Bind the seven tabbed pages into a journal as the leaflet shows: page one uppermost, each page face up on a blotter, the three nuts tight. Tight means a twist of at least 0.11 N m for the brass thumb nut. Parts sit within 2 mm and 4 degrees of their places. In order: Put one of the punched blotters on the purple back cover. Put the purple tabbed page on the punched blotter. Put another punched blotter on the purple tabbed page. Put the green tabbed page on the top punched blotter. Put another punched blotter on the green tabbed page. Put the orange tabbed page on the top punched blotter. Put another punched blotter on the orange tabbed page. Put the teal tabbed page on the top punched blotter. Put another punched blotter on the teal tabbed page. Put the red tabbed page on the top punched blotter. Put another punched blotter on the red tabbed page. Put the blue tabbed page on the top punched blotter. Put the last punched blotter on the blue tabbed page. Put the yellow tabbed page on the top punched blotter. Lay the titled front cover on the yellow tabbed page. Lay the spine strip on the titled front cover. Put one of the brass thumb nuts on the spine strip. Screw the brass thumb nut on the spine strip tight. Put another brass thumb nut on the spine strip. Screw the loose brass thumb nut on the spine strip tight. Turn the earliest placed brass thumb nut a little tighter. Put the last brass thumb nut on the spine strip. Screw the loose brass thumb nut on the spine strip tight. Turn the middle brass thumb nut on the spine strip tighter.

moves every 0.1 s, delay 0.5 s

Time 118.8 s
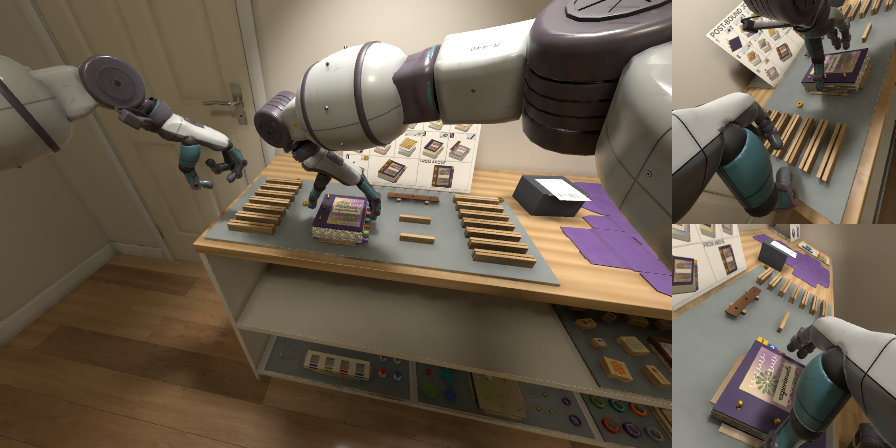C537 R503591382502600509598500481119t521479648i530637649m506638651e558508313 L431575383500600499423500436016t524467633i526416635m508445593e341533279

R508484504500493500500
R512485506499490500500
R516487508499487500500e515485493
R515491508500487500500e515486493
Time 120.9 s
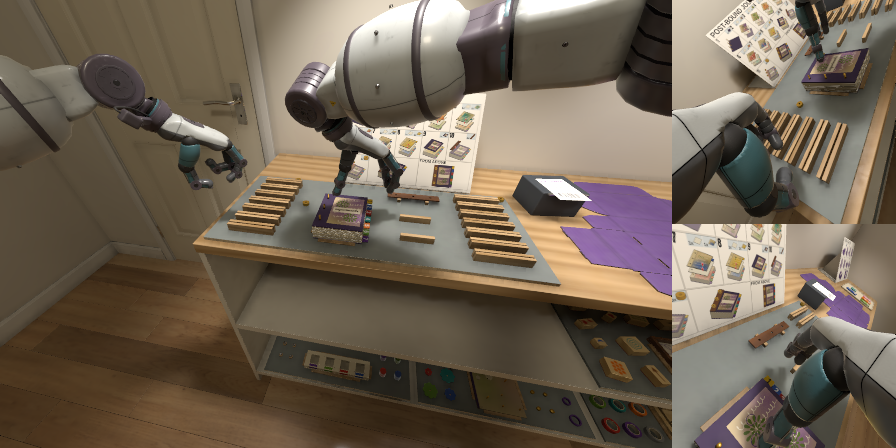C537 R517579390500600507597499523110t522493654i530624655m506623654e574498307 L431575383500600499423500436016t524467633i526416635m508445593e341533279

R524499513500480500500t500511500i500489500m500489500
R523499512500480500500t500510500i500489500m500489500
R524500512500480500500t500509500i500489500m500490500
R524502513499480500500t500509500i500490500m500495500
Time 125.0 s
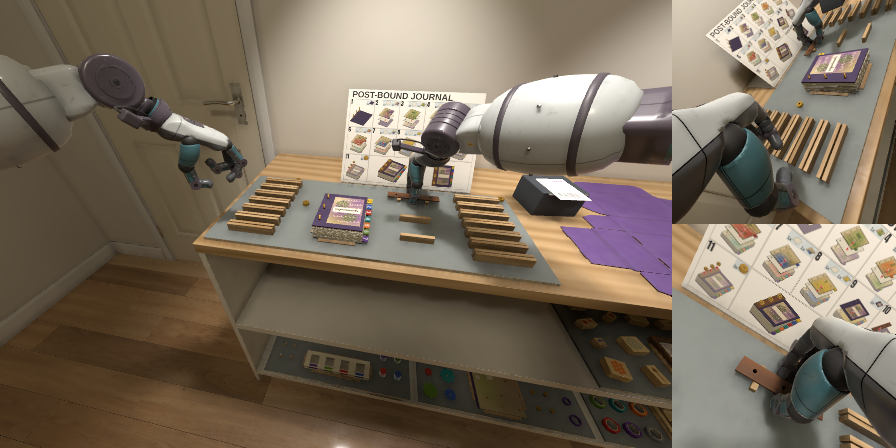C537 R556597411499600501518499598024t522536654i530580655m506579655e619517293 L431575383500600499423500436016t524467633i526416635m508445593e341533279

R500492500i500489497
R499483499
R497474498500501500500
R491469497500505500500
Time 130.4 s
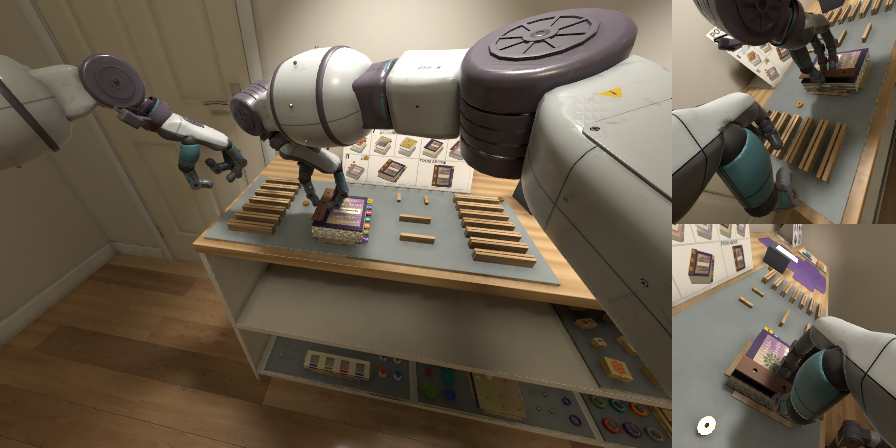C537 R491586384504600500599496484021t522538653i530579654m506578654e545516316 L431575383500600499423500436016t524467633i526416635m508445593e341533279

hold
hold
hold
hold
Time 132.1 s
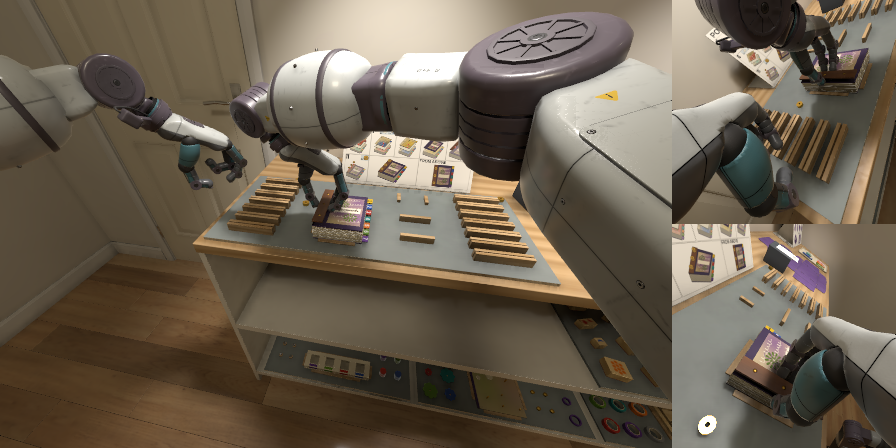C537 R491587384504600500599496484025t522535653i530580654m506580654e545516316 L431575383500600499423500436016t524467633i526416635m508445593e341533279

Ri500498500
Ri500497500
Ri500497500
R501498500
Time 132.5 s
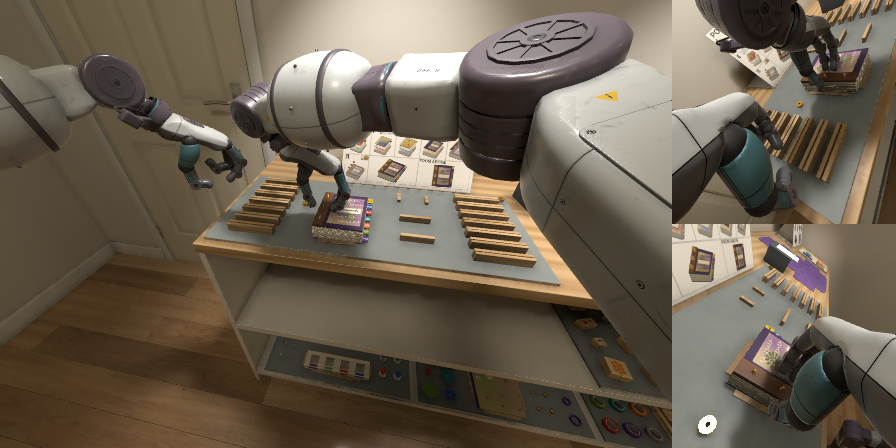C537 R491588384504600500599496484041t522528653i530590654m506587654e545516316 L431575383500600499423500436016t524467633i526416635m508445593e341533279

R501495500
R506491498500498500500 L502500503500497500500
R513489496500495500500e519491498 L504501506500493500500
R526487493500491500500e537492497 L509502513500486500500
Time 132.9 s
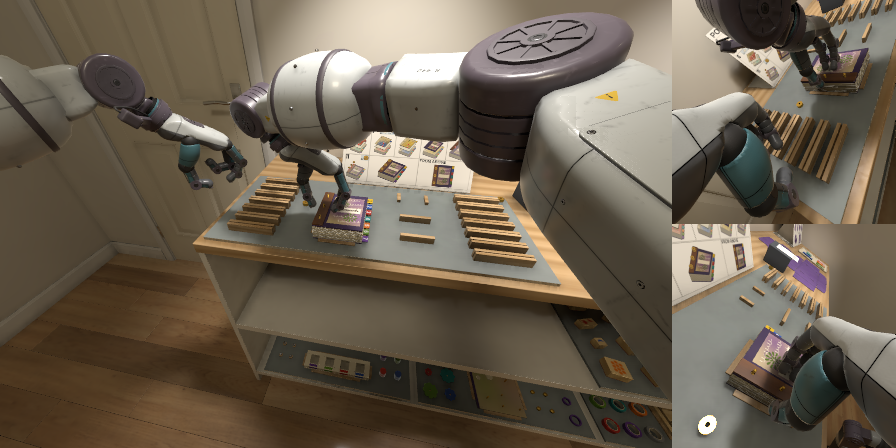C537 R491588384504600499599496484041t522528653i530589654m506588654e545516316 L431575383500600499423500436016t524467633i526416635m508445593e341533279

R538485489500487501500 L514503520501479500500
R551486486500483501500 L519503526501473501500e514491520
R558487484499479501500 L523503530501468501500e520487527
R562489482499477501500 L524503532502465501500e526487533
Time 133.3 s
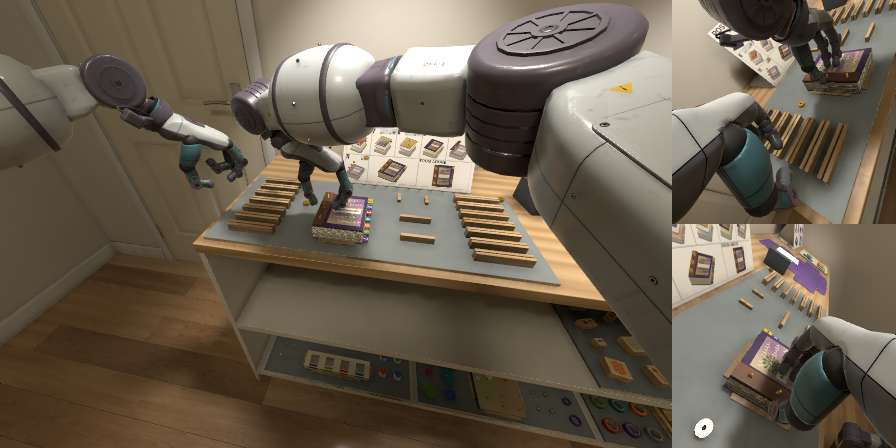C537 R493585384504600500599496486040t522528653i530588654m506588654e547515315 L431575384501600499425500434016t524467633i526416635m508445593e341533279

R563491481499477500500 L524505534502464501500e531490537
R562489482499478500500 L523504535502464501500e536489539
R561489482499478501500 L523505534502464501500e543489542
R562489482499477501500 L524505534502464502500e549489543
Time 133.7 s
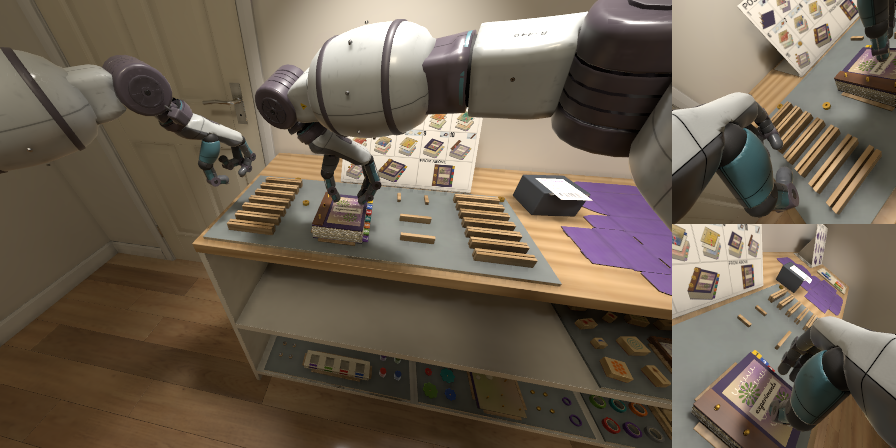C537 R510579379503600501600497507040t522528653i530588654m506588654e567509312 L437577393500600498450499414016t524467633i526416635m508445593e345531285

R563489482499477501500 L524504534502464502500e555491544
R563489482499477501500 L524505534502464502500e560493542
R563489482500477501500 L523505534502464502500e565495540
R562489482500477501500 L523505533501464502500e571498538
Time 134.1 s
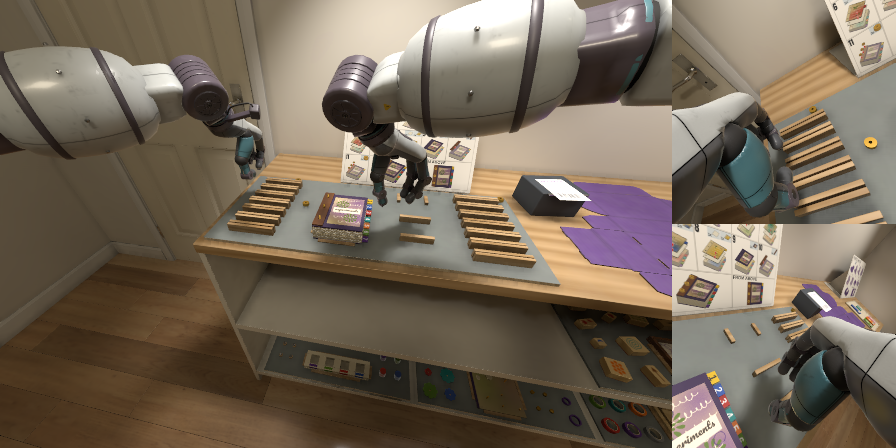C537 R536575371503600501592497540040t522528653i530588654m506588654e599501299 L446579407501600499499499400016t524467633i526416635m508445593e357527300

R562489482499477501500 L523505533501465502500e573502533
R562489482499477501500 L521510529501469502500e571506528
R562491482500478501500e544539433 L517516524501475502500
R558490484500479501500e536546441 L512520518501483502500
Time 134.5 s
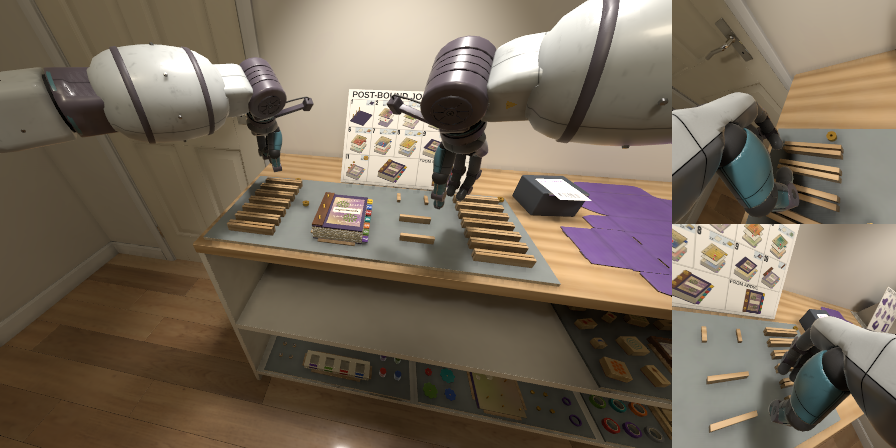C537 R562570364502600501573498568040t522528653i530588654m506588654e628500278 L456581421500600501549501413016t524467633i526416635m508445593e379523317

R554492485499481501500e527540448 L508523511501490502500
R543492488500484501500e516524460 L504522506501495501500
R530494491500489501500e510512470 L501518503
R516496495500494501500 L500512501
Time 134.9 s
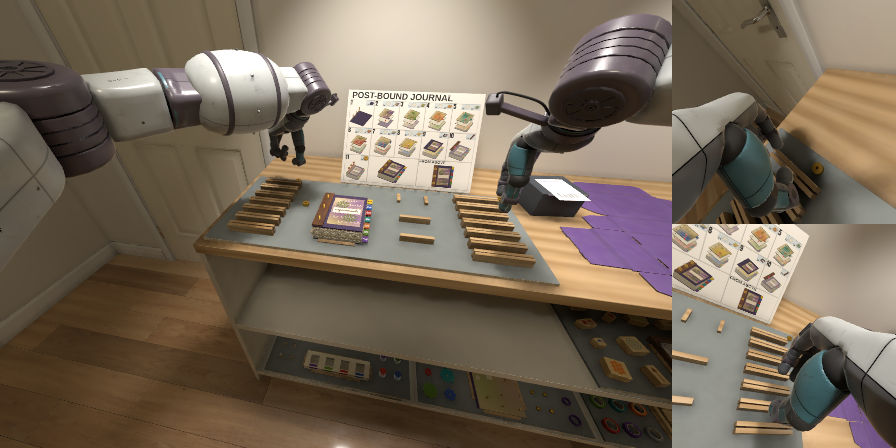C537 R588566356501600500546499589040t522528653i530588654m506588654e651507250 L464585434498600500583501445016t524467633i526416635m508445593e407524331

R506498499
hold
hold
L500503500
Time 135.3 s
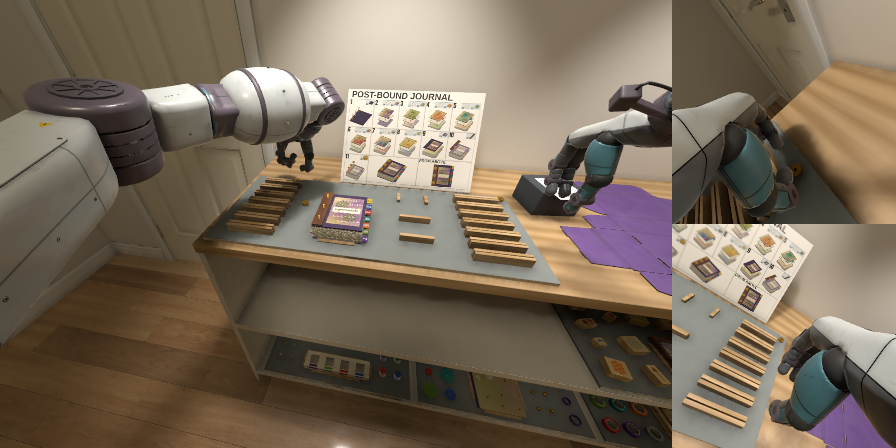C537 R608562350500600501521499598040t522528653i530588654m506588654e662522228 L467593438497600501590503457016t524467633i526416635m508445593e421529335

L500507499501500501500
L500512499
L500514500
L500514500501500500500
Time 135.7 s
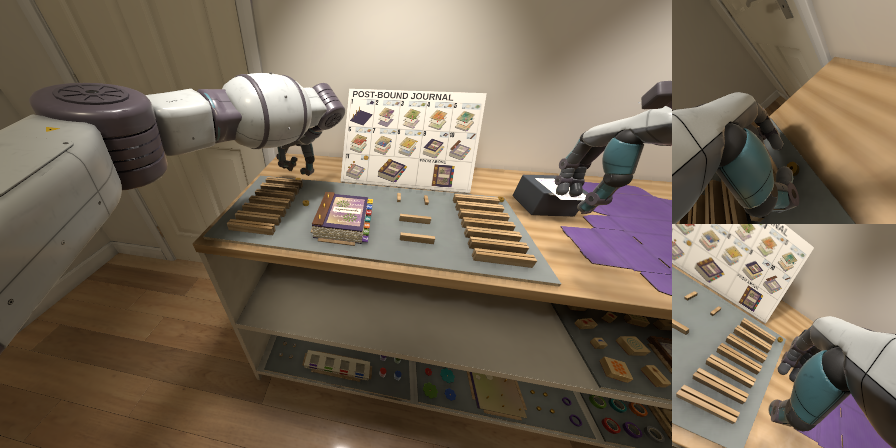C537 R611561350500600501518499598040t522528653i530588654m506588654e664523224 L468595438497600501590503456016t524467633i526416635m508445593e422531335

L500513500
L500509500
L500505500
L500502500
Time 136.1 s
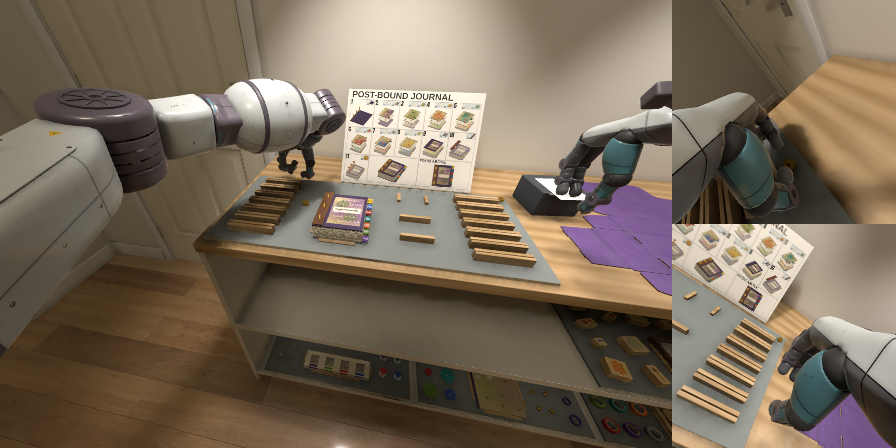C537 R611561350500600501518499598040t522528653i530588654m506588654e664523224 L468598438496600502590504456016t524467633i526416635m508445593e422532335

L500501500
hold
hold
L500501500t500497500i500503500
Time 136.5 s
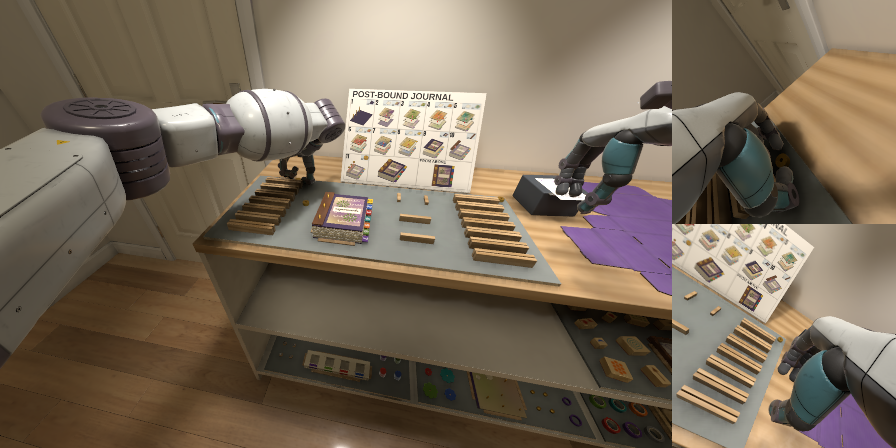C537 R611561350500600501518499598040t522528653i530588654m506588654e664523224 L468603438496600503590505456016t524467633i526416635m508445593e422535335

L500502500t500495500i501505500
hold
Li501505500
Li500505500
Lt500499500i500505500
Lt500498500i500505500
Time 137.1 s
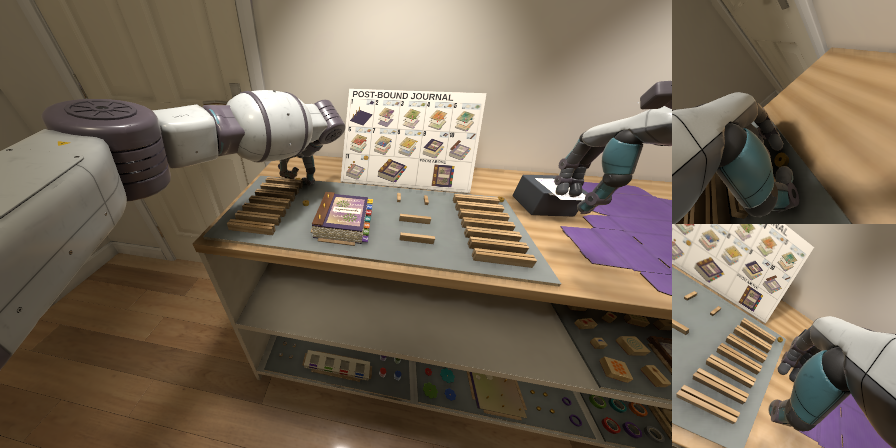C537 R611561350500600501518499598040t522528653i530588654m506588654e664523224 L468603438496600503590505456014t524466633i526418635m508445593e422535335

Lt500501500i500501500
Lt500498499i500502498m500500498
Lt500496498i501505497m500501496
Lt501494498
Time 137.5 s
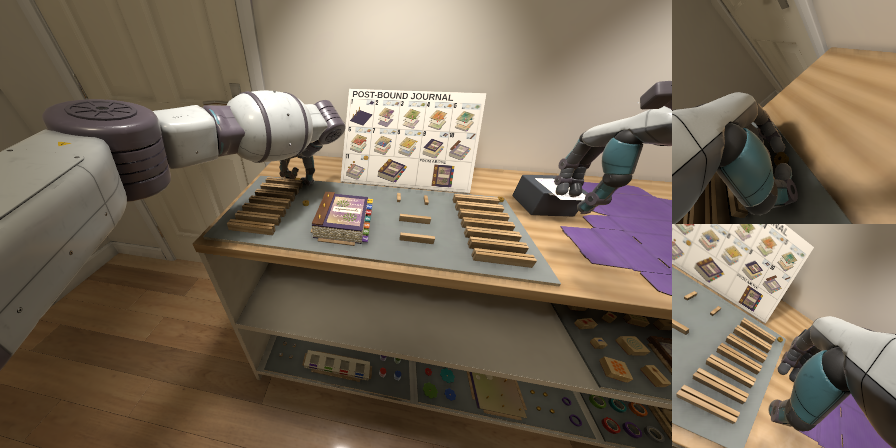C537 R611561350500600501518499598040t522528653i530588654m506588654e664523224 L468603438496600503590505456008t524462633i526424635m508445593e422535335

L500499500i501505498m500500496
L500494500t500496499i500503499m500500496
L500486499t500498500i500502500m500500496e499490499
L501474497m500500496e499483499
R500500499 L502464494500499500500m500500496
